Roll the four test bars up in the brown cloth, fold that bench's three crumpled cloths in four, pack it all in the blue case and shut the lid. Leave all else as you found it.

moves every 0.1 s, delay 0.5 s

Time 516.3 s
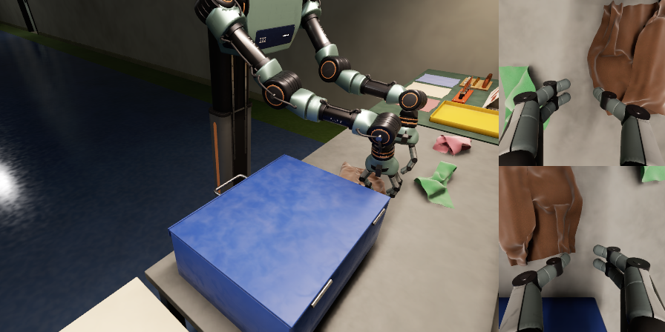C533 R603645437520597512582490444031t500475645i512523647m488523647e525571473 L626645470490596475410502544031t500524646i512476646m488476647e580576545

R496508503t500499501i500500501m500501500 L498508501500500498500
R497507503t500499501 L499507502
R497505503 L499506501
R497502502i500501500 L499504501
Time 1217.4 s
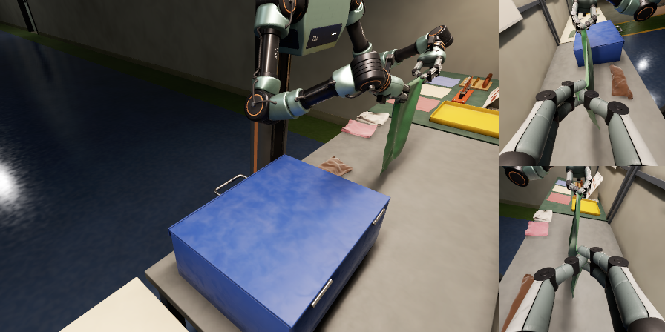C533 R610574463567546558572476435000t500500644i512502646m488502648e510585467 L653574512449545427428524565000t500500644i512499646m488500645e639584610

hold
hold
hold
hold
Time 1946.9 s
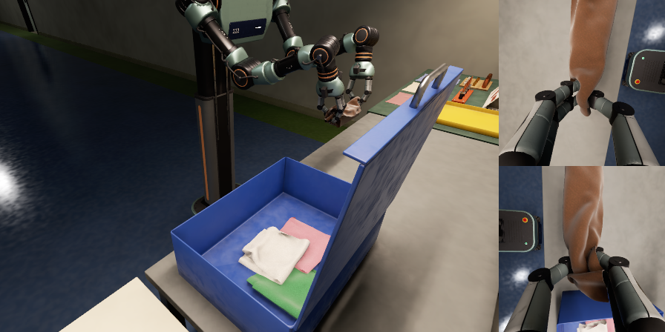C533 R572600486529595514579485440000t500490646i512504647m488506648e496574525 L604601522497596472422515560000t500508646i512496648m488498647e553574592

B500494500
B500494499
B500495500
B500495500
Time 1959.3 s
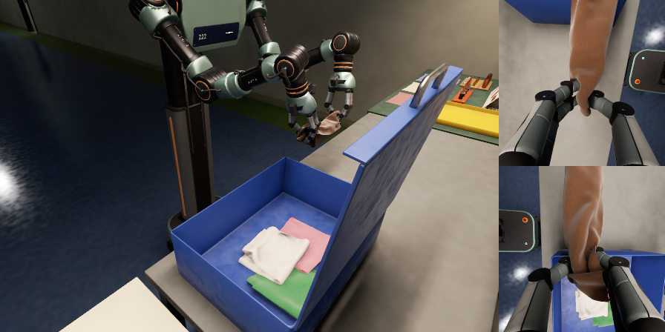C533 R543600450529595514579485440000t500490646i512504647m488506647e467574488 L575600486497596472422516560000t500508646i512496648m488498647e524574555

B500495500
B500494500
B500494500
B501494500
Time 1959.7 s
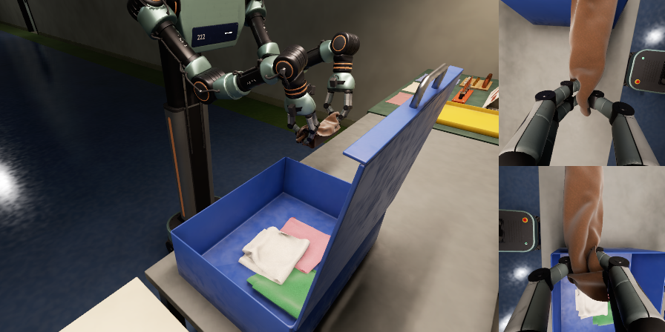C533 R542600448529595514579485440000t500490646i512504647m488506647e466574487 L574600484497596472422516560000t500508646i512496648m488498647e523574553

B501494500
B501494500
B500495500
B500495500
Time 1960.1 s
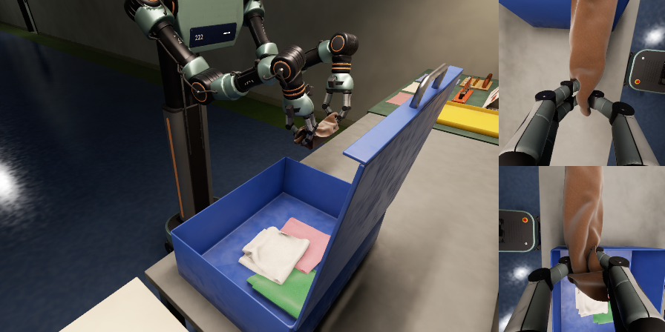C533 R540600446529595514579485440000t500490646i512504647m488506647e465574485 L572600482497596472422515560000t500508646i512496648m488498647e521574551

B500495500
B501494500
B500495500
B500495500
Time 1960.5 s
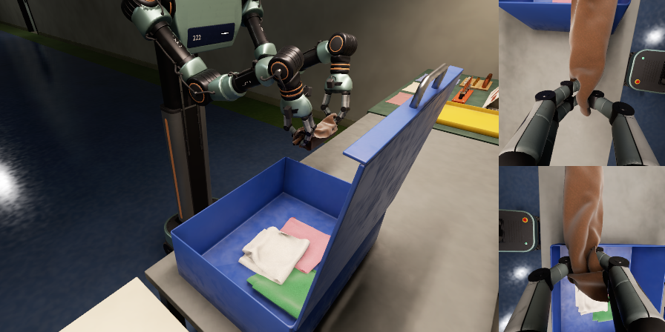C533 R539600444529595514579485440000t500490646i512504647m488506647e464574483 L571600480497596472422516560000t500508646i512496648m488498647e520574550

B500496500
B501496500
B501496500
B500496500
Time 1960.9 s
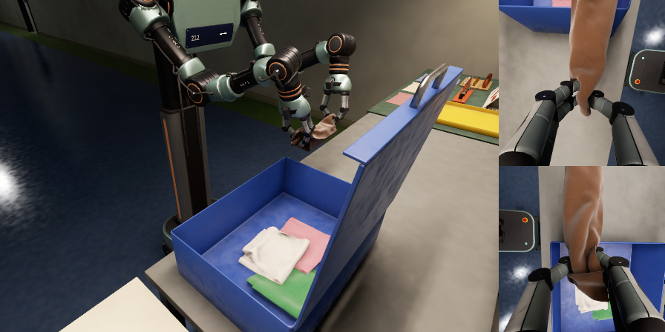C533 R537600443529595514579485440000t500490646i512504647m488506647e462574481 L569600478497596472422516560000t500508646i512496648m488498647e519574548

B500497500
B500497500
B500497500
B500497500
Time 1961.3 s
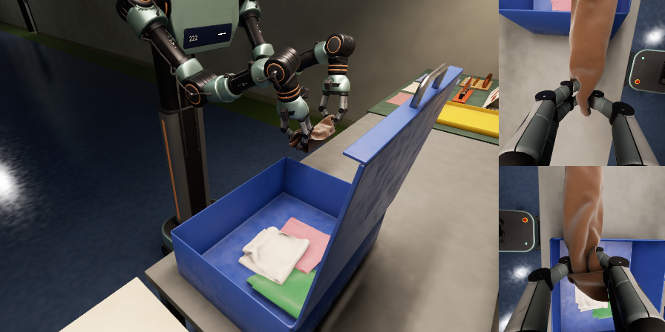C533 R536600441529595514579485440000t500490646i512504647m488506647e461574480 L568600477497596472422516560000t500508646i512496648m488498647e517574546

hold
B500499500
hold
B500499500
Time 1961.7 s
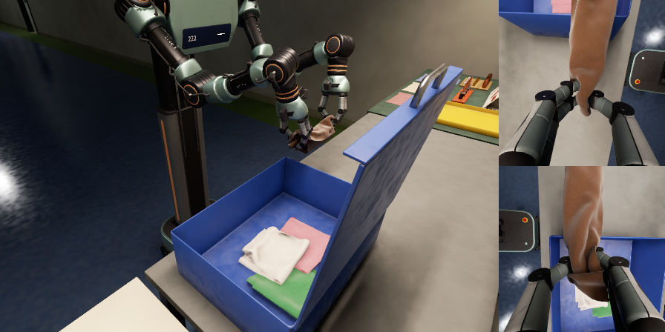C533 R535600440529595514579485440000t500490646i512504647m488506647e460574479 L567600476497596472422516560000t500508646i512496648m488498647e517574545

hold
hold
B500499500
B500498500
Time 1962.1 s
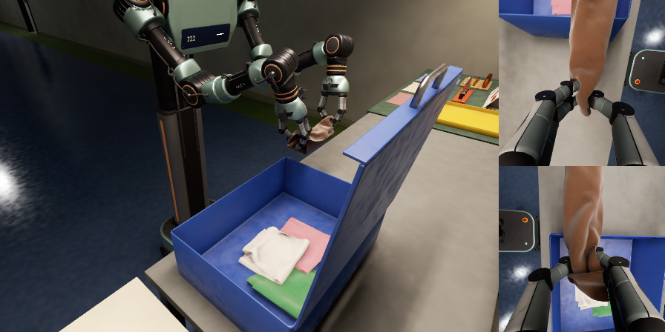C533 R535600439529595514579485440000t500490646i512504647m488506647e459574478 L567600475497596472422515560000t500508646i512496648m488498647e516574545

B501497500
B501496500
B500495500
B500494500
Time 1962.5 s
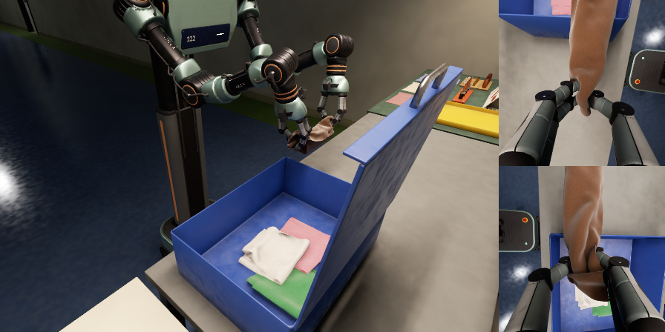C533 R535600439529595514579485440000t500490646i512504647m488506647e459574478 L567600475497596472422516560000t500508646i512496648m488498647e516574544

B501493500
B501492500
B500491500
B500490500
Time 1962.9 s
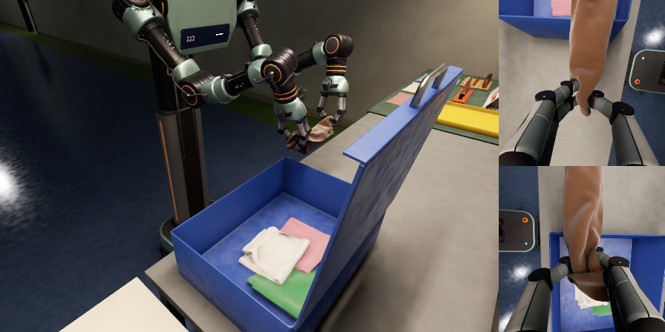C533 R534600438529595514579485440000t500490646i512504647m488506647e458574477 L566600474497596472422516560000t500508646i512496648m488498647e515574543

B501490500
B501489500
B501488499
B501488500
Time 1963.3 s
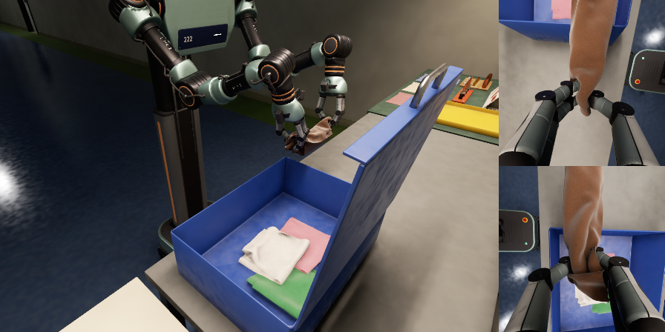C533 R532600436529595514579485440000t500490646i512504647m488506647e456574474 L564600472497596472422516560000t500508646i512496648m488498647e513574541

B501487500
B501486500
B501485500
B501485500
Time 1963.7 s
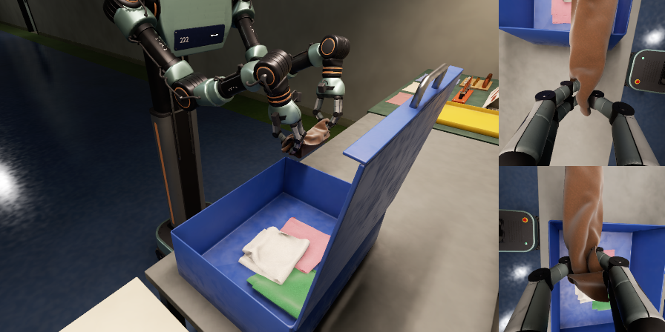C533 R529600432529595514579485440000t500490646i512504647m488506647e453574470 L561600468497596472422516560000t500508646i512496648m488498647e510574537

B501485500
B501484500
B501484500
B501483500
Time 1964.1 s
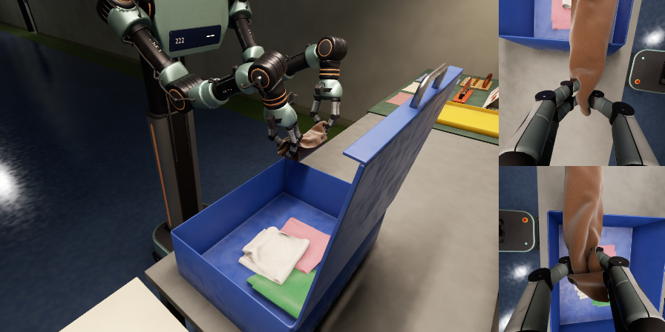C533 R526600428529595514579485440000t500490646i512504647m488506647e450574466 L558600464497596472422516560000t500508646i512496648m488498647e507574532

B501483500
B501482500
B501483500
B502482500
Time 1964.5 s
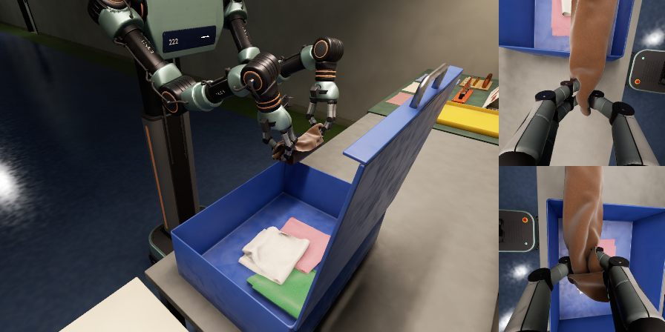C533 R522600423529595514579485440000t500490646i512504647m488506647e446574461 L554600458497596472422516560000t500508646i512496648m488498647e503574527

B502482500
B501481500
B501482500
B501482499
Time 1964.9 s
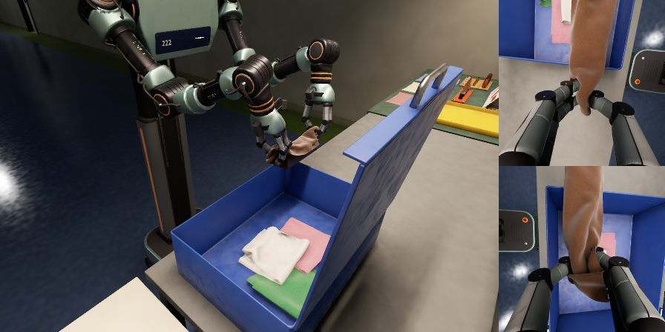C533 R517600417529595514579485440000t500490646i512504647m488506647e441574455 L549600453497596472422516560000t500508646i512496648m488498647e498574521

B502482499
B501482500
B501482500
B501482500
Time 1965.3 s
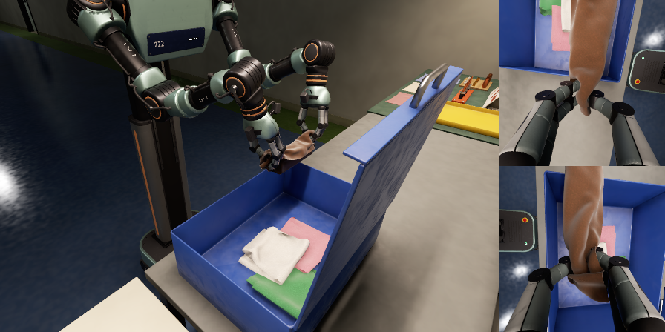C533 R513600411529595514579485440000t500490646i512504647m488506647e437574449 L545601446497596472422515560000t500508646i512496648m488498647e493574515

B502482500
B501483500
B501483500
B501483500
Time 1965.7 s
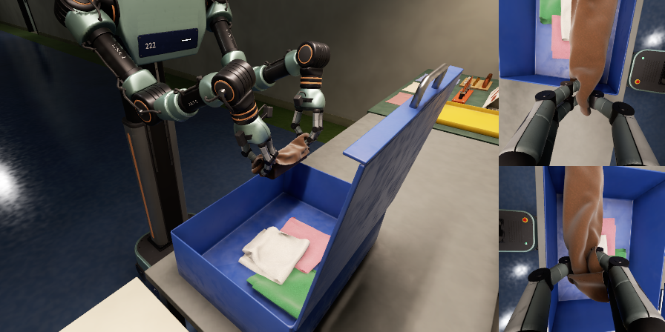C533 R508600405529595514579485440000t500490646i512504647m488506647e432574443 L540600440497596472422515560000t500508646i512496648m488498647e489574509

B502484500
B501485500
B501485500
B501485500
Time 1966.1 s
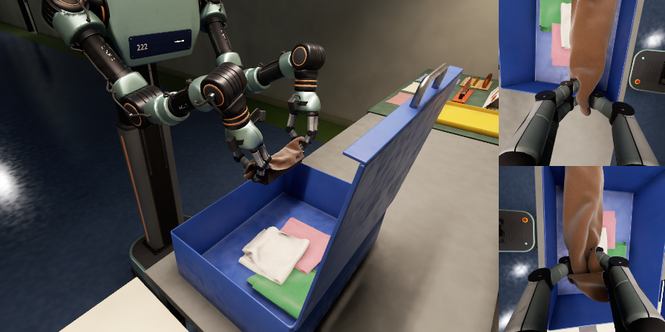C533 R503600399529595514578485440000t500490646i512504647m488506647e427574437 L535600434497596472422515560000t500508646i512496648m488498647e484574503

B501486500
B501486500
B501487500
B501488500
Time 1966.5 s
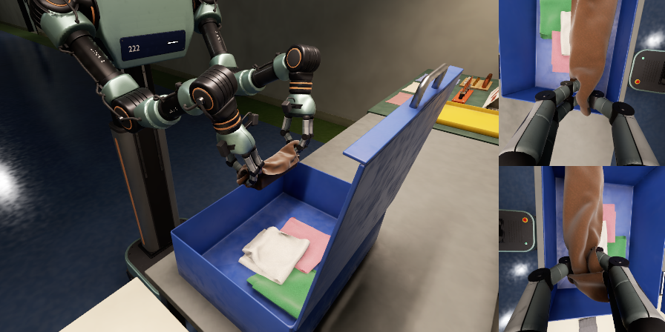C533 R499600393529595514578485440000t500490646i512504647m488506647e423574432 L531600429497596472422515560000t500508646i512496648m488498647e480574498

B501489500
B501490500
B501490500
B500491500
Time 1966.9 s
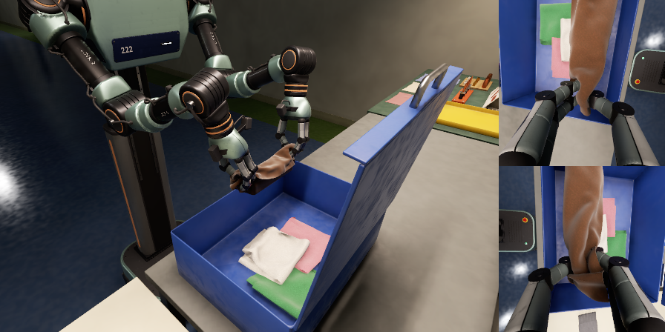C533 R495600389529595514578485440000t500490646i512504647m488506647e420574427 L528600424497596472422516560000t500508646i512496648m488498647e477574493

B500492500
B500493500
B501494500
B501495500
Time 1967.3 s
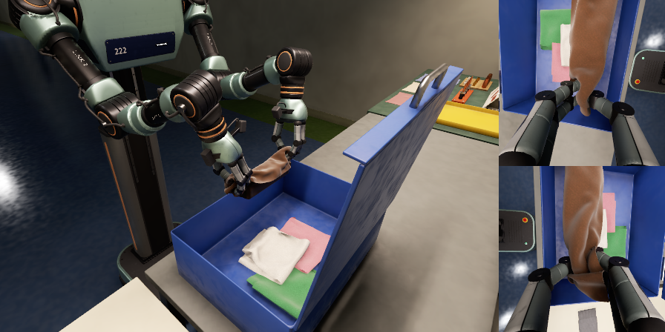C533 R493600385529595514578485440000t500490646i512504647m488506647e417574424 L525600421497596472422516560000t500508646i512496648m488498647e474574490

B500496500
B500496500
hold
B500498500
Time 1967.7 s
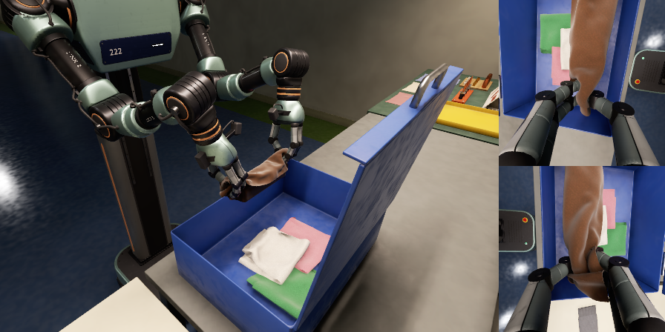C533 R490600383529595514578485440000t500490646i512504647m488506647e415574421 L523600418497596472422516560000t500508646i512496648m488498647e472574488

hold
hold
hold
hold
